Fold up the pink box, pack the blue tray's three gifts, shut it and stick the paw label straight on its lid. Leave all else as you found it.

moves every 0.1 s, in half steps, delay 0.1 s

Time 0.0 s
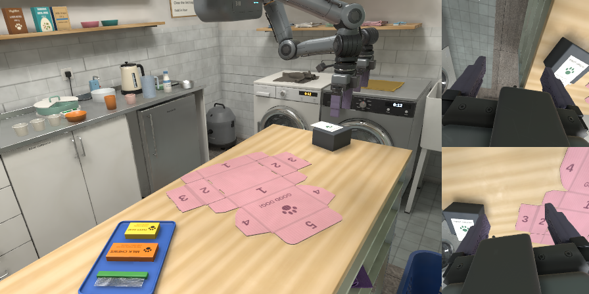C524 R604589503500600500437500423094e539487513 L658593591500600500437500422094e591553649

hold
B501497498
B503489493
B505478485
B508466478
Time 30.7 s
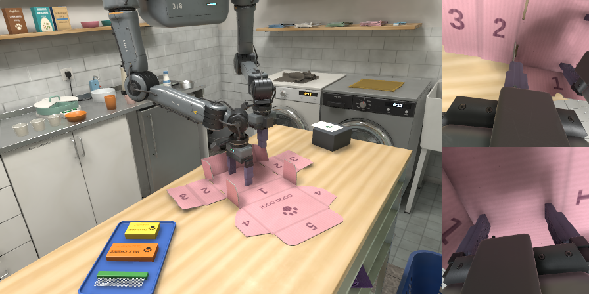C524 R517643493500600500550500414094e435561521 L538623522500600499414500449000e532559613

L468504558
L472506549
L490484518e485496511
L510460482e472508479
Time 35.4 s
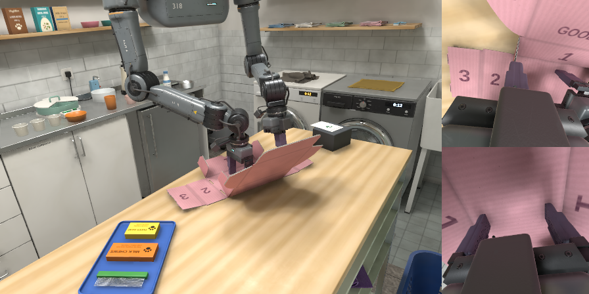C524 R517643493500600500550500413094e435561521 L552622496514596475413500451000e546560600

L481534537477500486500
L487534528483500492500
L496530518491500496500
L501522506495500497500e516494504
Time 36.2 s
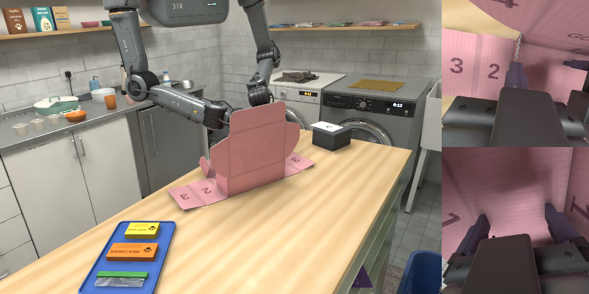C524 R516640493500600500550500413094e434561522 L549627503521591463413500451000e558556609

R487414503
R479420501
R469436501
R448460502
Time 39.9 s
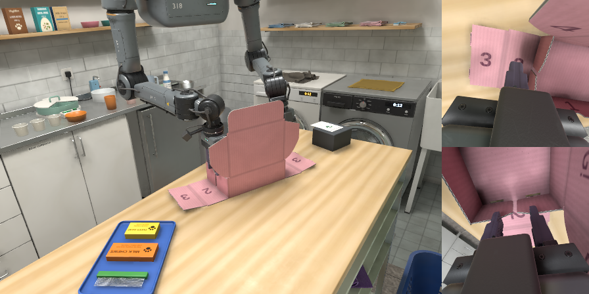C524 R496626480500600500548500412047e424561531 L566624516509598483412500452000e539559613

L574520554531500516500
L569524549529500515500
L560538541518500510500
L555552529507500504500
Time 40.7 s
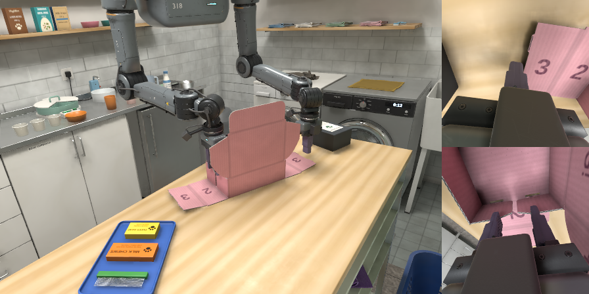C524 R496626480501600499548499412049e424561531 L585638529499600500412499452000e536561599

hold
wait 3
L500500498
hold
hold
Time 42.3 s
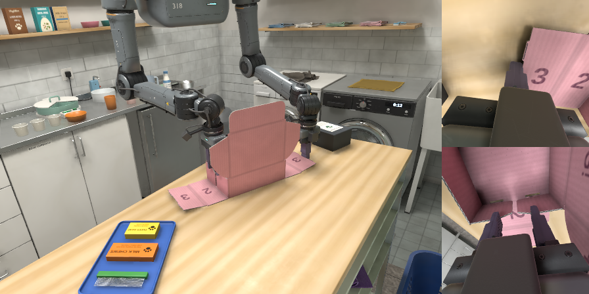C524 R496626480501600499548499412049e424561531 L583643526500600500412500453000e539561599

L478462489
L471456485500500502512
R497516503 L463452481
L458448478500502502522
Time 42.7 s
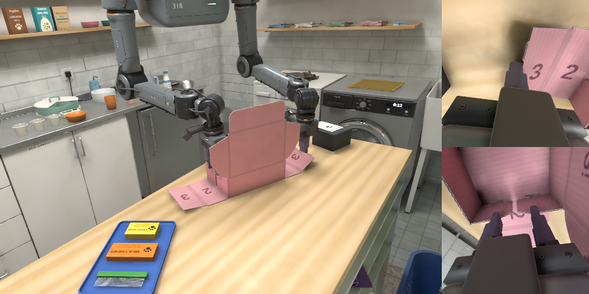C524 R496626480500600499548499412049e424561531 L579634525500600500412500452000e533561599

L451448474
L445452471500500500534
L443458470
L445464471498500500525
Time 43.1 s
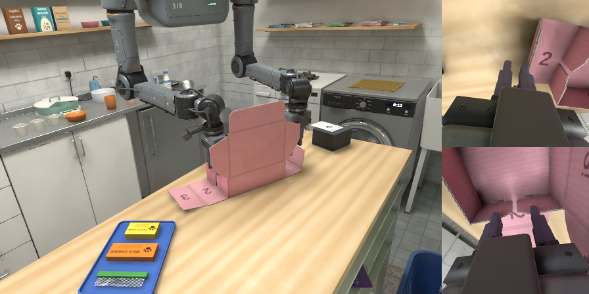C524 R496626480501600499548499412049e424561531 L568623519500600501412501453030e529561598

L445474471
L447484471500500502515
L449494474
L451504474500500500509
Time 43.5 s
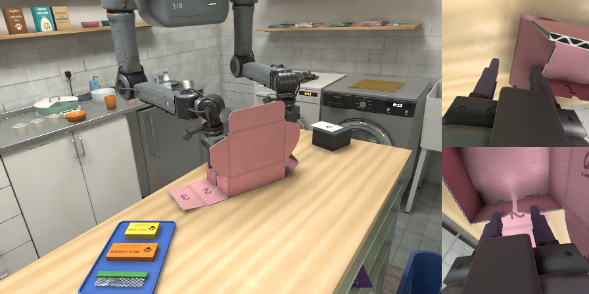C524 R496626480501600499548499412049e424561531 L555618512500600500412500453061e528561597

L456514477500500500500
L462522479500500502500
L471528485496500509500
L482530490492500517500
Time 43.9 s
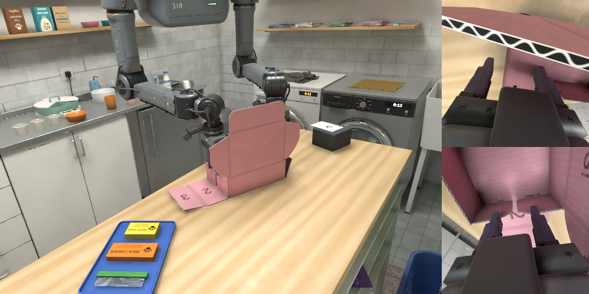C524 R496626480501600499548499412049e424561531 L548621508499600500412499453070e529561595

L491528496490500518500
L494524499490500516478
L489514495
L479504491
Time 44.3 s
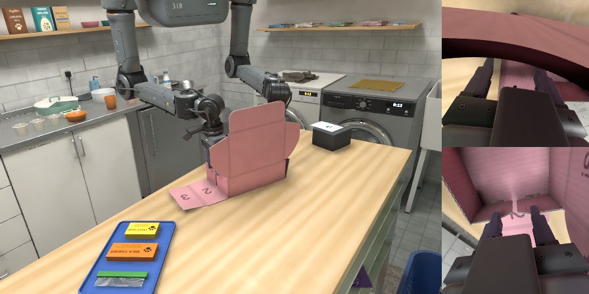C524 R496626480501600499548499412049e424561531 L545627506486599492413484453070e521560593

L487500495
L496500499
hold
hold
hold
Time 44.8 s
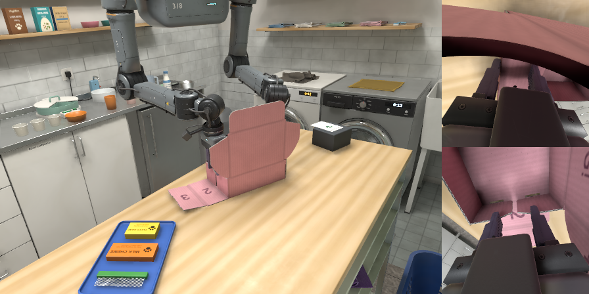C524 R496626480501600499548499412049e424561531 L543627505487599493413485453048e521561593

hold
L501510496503500488500
L504522493502500476500
L509530490492500471500
L509532488484498474500
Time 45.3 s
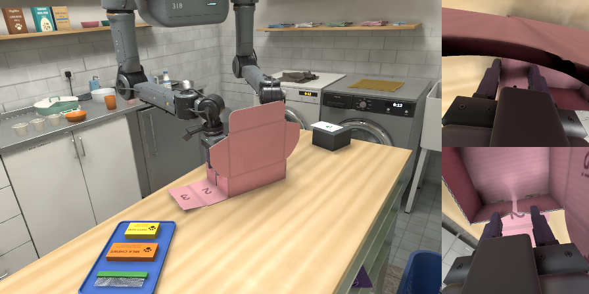C524 R496626480501600499548499412049e424561531 L544630503501600491412497453048e536561597

L508530492476498478500
L505532495471500483495
L504528501473502483500e587480516
L509520506476502480490e583476503
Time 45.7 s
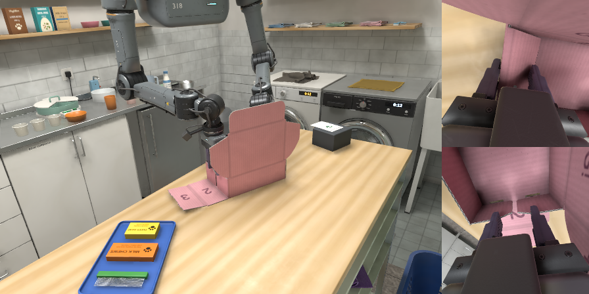C524 R496626480501600499548499412049e424561531 L545636502516595473412501453048e556558602

L514516509479502477500e568478489
L512510509481502475491
L512506509490500479500
L510504509497500487493
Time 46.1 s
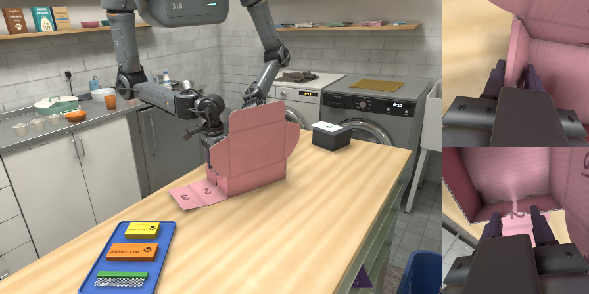C524 R496626480501600499548499412049e424561531 L547638503530587461412509453036e567554598

R497516503501500502500 L512506509502500492500
L512506509503500495490
L514508509503498495490
L514508509506498493490
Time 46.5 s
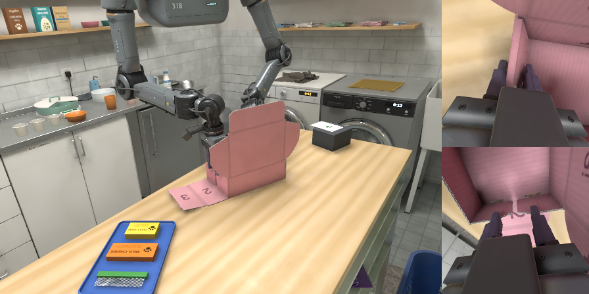C524 R496626479500600499548499412049e424561531 L548637504530586459412508453027e568554599

L514508509506498493490
L513508507506500493490
L511510507506500493490
L509508506506498493490
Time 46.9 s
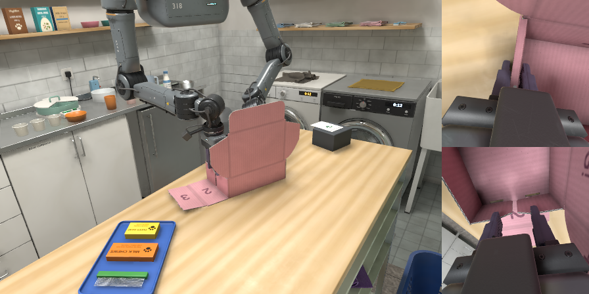C524 R496626479500600499548499412049e424561531 L549637504530586459412509453016e568553600

L505508503
L503508503503500497500
L500510500497500505494
L498510500492500515500
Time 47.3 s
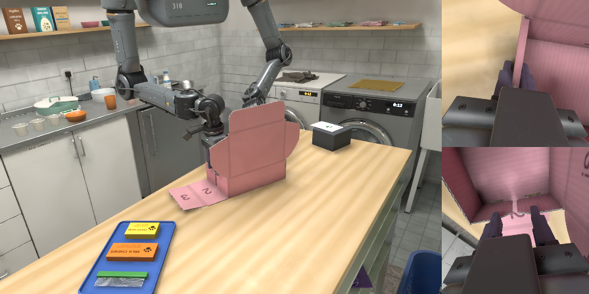C524 R496626479500600499548499412049e424561531 L549638504529586458412506453014e568553601

L498512500489500510500
L500512500488500499504
L500516502489502495500
L499520504493502496500
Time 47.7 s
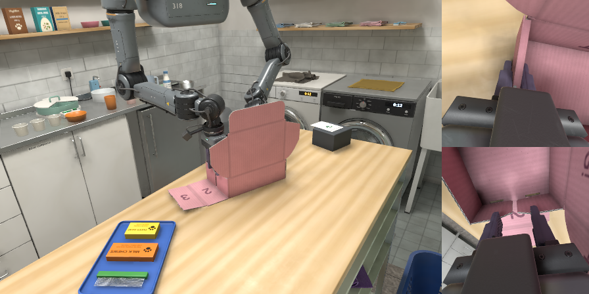C524 R496626479500600499548499412049e424561531 L549638504527583451412500452014e568553603

L499522506497502497500
L498524508
L498528508
L498530508
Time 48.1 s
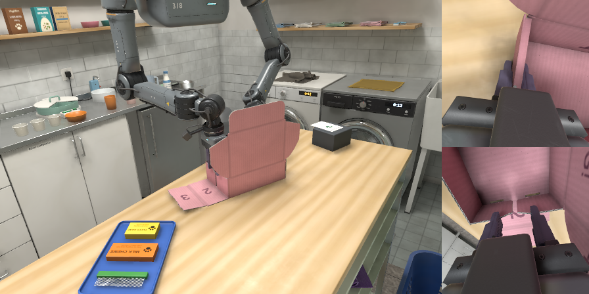C524 R496626479500600499548499412049e424561531 L549639504527582450412500452014e567553603

hold
hold
hold
L501528506500502492510
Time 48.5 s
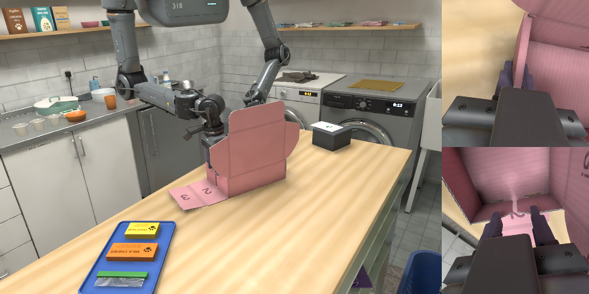C524 R496626480500600499548499412049e424561531 L549639504527583451412500452013e567554603

L500528508503502488500
L500530508
L501532506
hold
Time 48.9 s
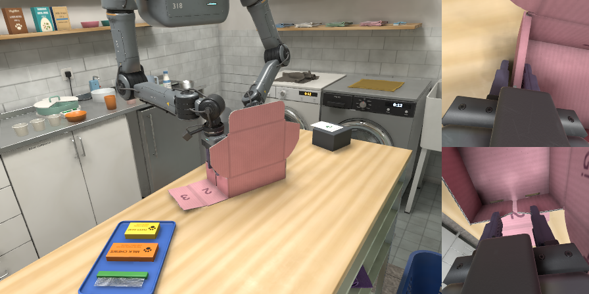C524 R496626480500600499548499412049e424561531 L549640504529584454412504453023e566554602

hold
hold
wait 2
R503514507 L501520504
R506510510 L501512504
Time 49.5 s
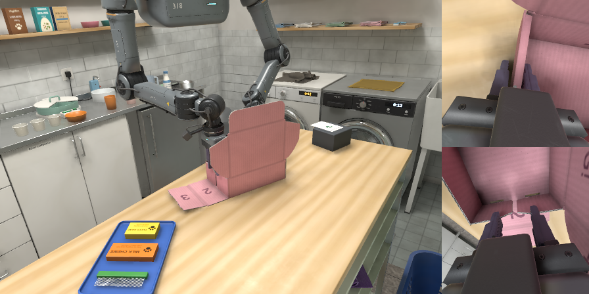C524 R496626480500600499548499412049e424561531 L549640504529584454412504453023e566554602

R506498510 L501512504
R503484507502500500460 L499512504
R496472501500500500460
R488472497500506500460
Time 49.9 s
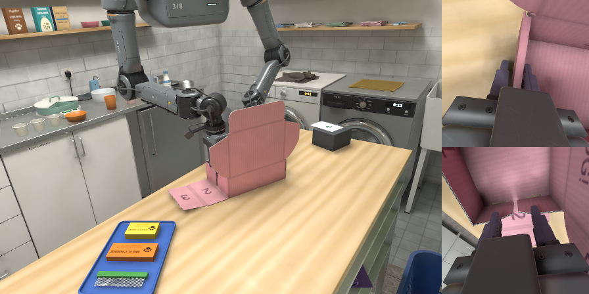C524 R497623480500600500548500412051e425561532 L549640504530583453412504453023e566554602

R479482493502518500460
R474492488500530500463
R467502484500536500500
R461508483500538500500
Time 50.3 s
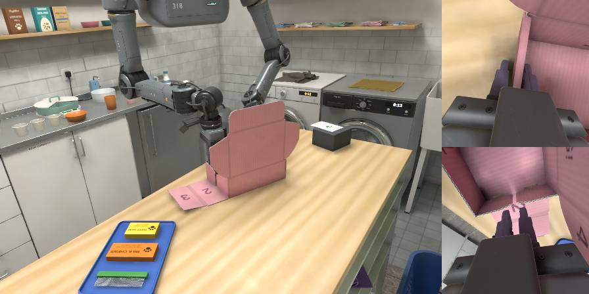C524 R493620478500600500533500405011e423561535 L549639504530583453412504453023e566554602

R461510483500536500500
R461508481500536500500
R461508481500538500500
R461508481500538502500
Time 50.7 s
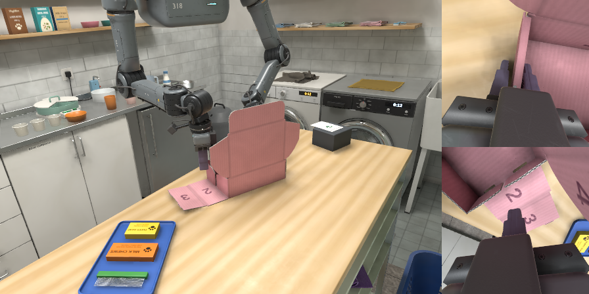C524 R485622473500600500505500400000e421561538 L549639504530583453412504453023e566554602

R461508481500536502500
R463508483500536500500
R461508483500536500500
R461508481500536500500
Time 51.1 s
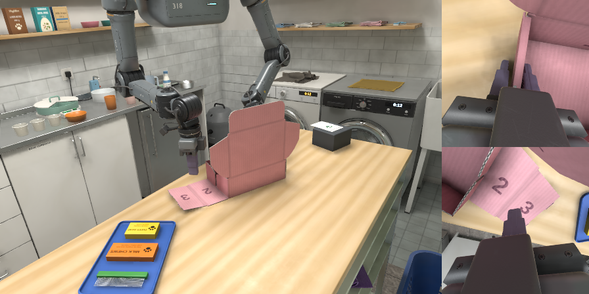C524 R477623469500600500477500403000e420561540 L549639504530583453412504452023e566554602

R463510481500536500500
R465514484500536502500
R467516484500538502500
R469518484500538500500
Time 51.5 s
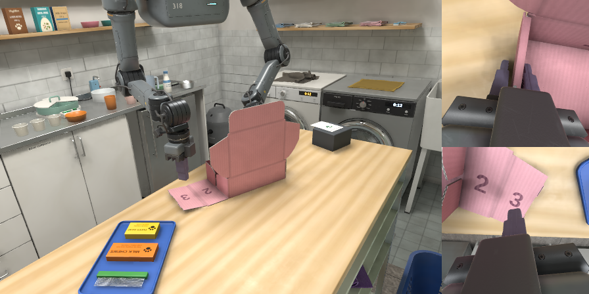C524 R469625465500600500451500413000e420560541 L549639504530583453412504452023e566554602

R470522487500536500500
R472526487500536500500
R476530490500536500500
R478534491500536502500
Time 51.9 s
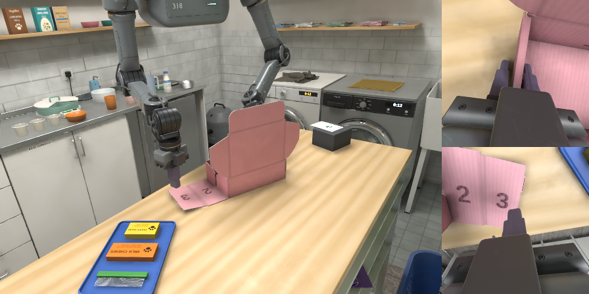C524 R462631461500600500426500433000e422561541 L549639504530583453412504452023e566554602

R478536491500536502500
R479534491500534500500
R486522497500522500500
hold
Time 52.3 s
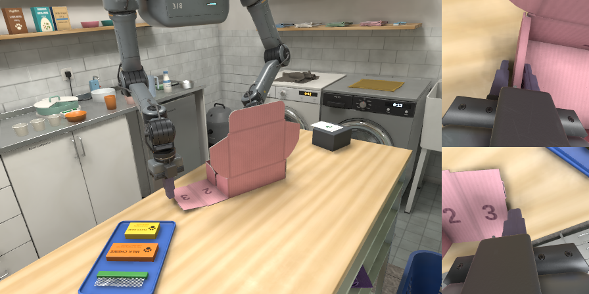C524 R459638459500600501413500451000e424561540 L549639504530583453412504452023e566554602

hold
hold
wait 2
R499500506
hold
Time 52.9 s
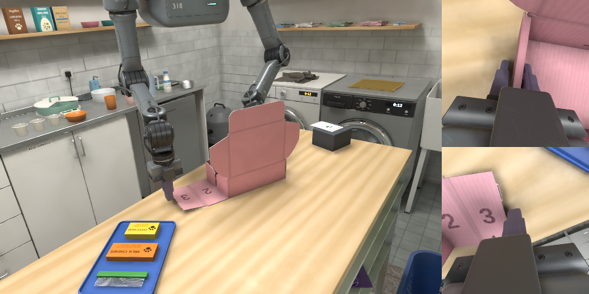C524 R458638459500600500412500452000e424561540 L549640504530583453412504452023e566554602

R497502503
hold
hold
R502520500
R506538501500498500500
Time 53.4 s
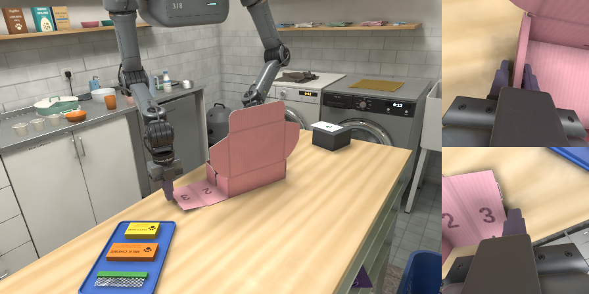C524 R458638459500600500412500452000e424561540 L549640504530583453412504452023e566554602

R509530504
R511512507
R510504509
R506498508
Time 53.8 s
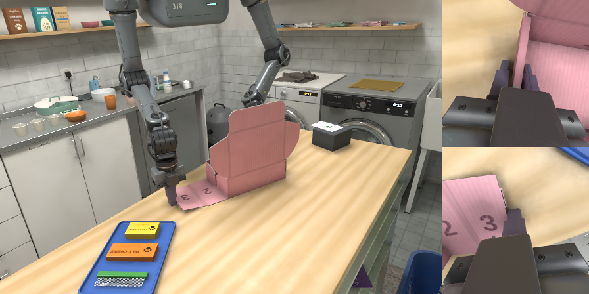C524 R461643460500600500413500451000e425561538 L549640504530583453412504452023e566554602

R510486511
R514474511
R521464517
R528458521500498498512
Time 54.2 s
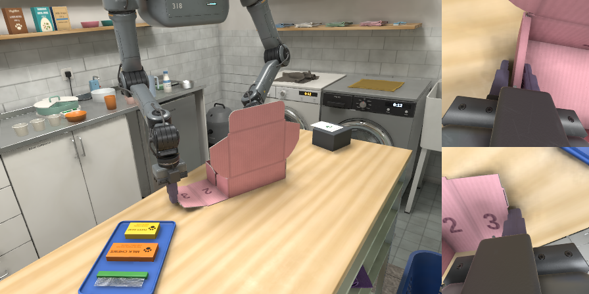C524 R462639460499600500412499452000e423561539 L549640504530583453412504452023e567554602

R535452525
R541448528502498499522
R548450532
R555454536502500500523
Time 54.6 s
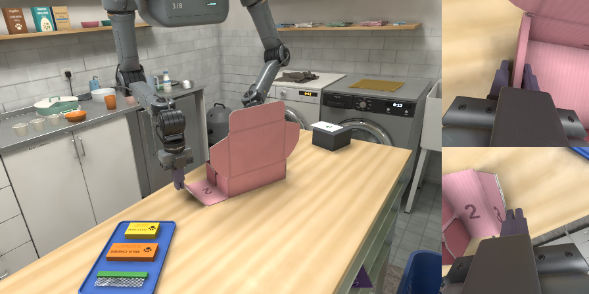C524 R469628464500600500413500451018e420561540 L549640504530583453412504452023e566554602

R553460535
R552466533500500500514
R550474532
R550484532500498498515
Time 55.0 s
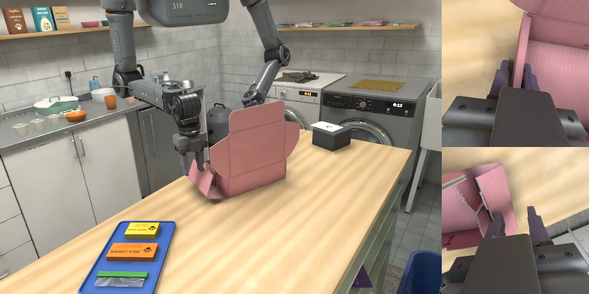C524 R481620471499600499412499452047e418561535 L549640504530583453412504453023e566554602

R548494532
R546504531502500500509
R543516528
R539524526502500499500
